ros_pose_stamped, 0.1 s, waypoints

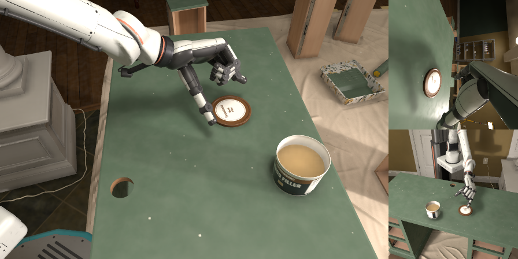R 657 -343 864, -1 -70 -71, 100 -6 5, 97, tips 21 -16 175, 22 143 178, 9 62 106, -14 57 94, -30 55 85. Camera 151 -553 1388, 55 34 -77, 49 -87 -4
pose: {position: {x: 0.6571, y: -0.3429, z: 0.8641}, orientation: {x: 0.679, y: 0.629, z: -0.261, w: 0.275}}
gripper: {position: 0.0970}
thumb: {thumb_x: 0.0214, thumb_y: -0.0158, thumb_z: 0.1752}
index: {index_x: 0.0218, index_y: 0.1431, index_z: 0.1779}
middle: {middle_x: 0.0086, middle_y: 0.0619, middle_z: 0.1056}
ring: {ring_x: -0.0137, ring_y: 0.0566, ring_z: 0.0937}
little: {little_x: -0.0300, little_y: 0.0555, little_z: 0.0852}

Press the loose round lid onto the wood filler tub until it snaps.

pose: {position: {x: 0.6854, y: -0.3217, z: 0.8660}, orientation: {x: 0.638, y: 0.637, z: -0.300, w: 0.313}}
gripper: {position: 0.0976}
thumb: {thumb_x: 0.0212, thumb_y: -0.0155, thumb_z: 0.1753}
index: {index_x: 0.0217, index_y: 0.1484, index_z: 0.1759}
middle: {middle_x: 0.0086, middle_y: 0.0622, middle_z: 0.1053}
ring: {ring_x: -0.0137, ring_y: 0.0567, ring_z: 0.0937}
little: {little_x: -0.0293, little_y: 0.0548, little_z: 0.0847}
